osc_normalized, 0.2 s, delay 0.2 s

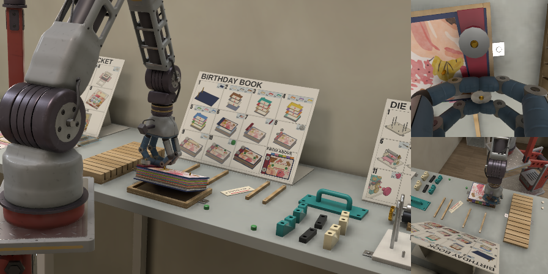R 567 384 50, 0 0 -100, -71 70 0, 0, tips 18 -5 126, 18 5 126, -18 4 132, -18 -5 131. Base. Camera 376 -1099 557, 20 94 -27, 98 -19 6

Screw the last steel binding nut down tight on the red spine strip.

[0.015, -0.008, 0.001, 0.015, 0.002, -0.197, 1.00, 0.000, 0.000, 0.000, 0.000, 0.000, 0.000, 0.000, 0.000, 0.000, 0.000, 0.000, 0.000, 0.000, 0.000, 0.000]
